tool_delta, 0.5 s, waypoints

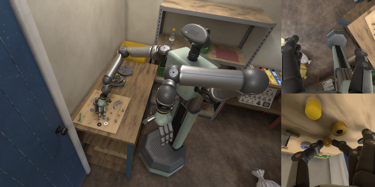R -290 1101 868, -34 89 -30, 59 -5 -81, 16, tips 0 -19 145, 23 83 143, 0 15 146, -23 81 144. L 131 638 419, 0 100 0, -51 0 86, 126, tips 0 76 145, 23 -74 147, 0 -74 147, -23 -74 147. Base. Camera 1135, 6 70 71, 100 -8 0

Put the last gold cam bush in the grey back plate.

R495500491500500500485t500504499i500507495m500496499r500509495 L500500500500500500500 B500500500
